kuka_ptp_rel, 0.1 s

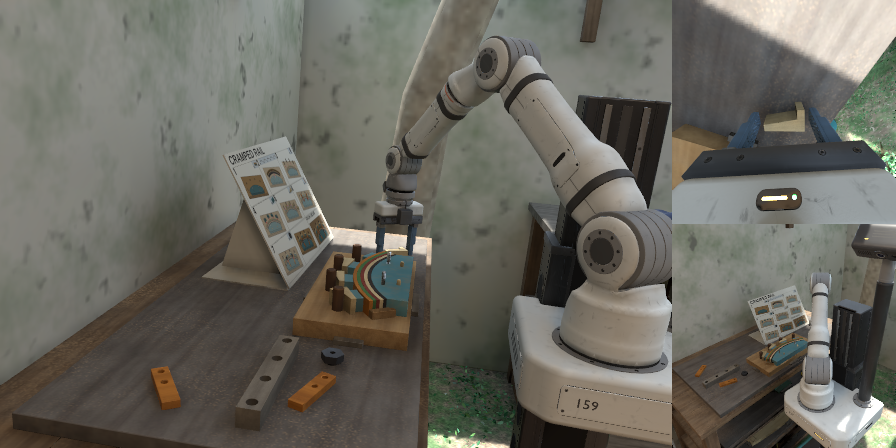R joints 140 45 88 0 47 8, -401 -392 50, 0 0 -100, -54 84 0, 70. Torso joints 469. Base. Camera 963 -255 457, -95 -20 -25, -23 97 7

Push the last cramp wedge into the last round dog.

PTP_REL {A1 0.02, A2 0.10, A3 -0.11, A4 0.01, A5 0.04, A6 -0.02}
GRIP(30.0)
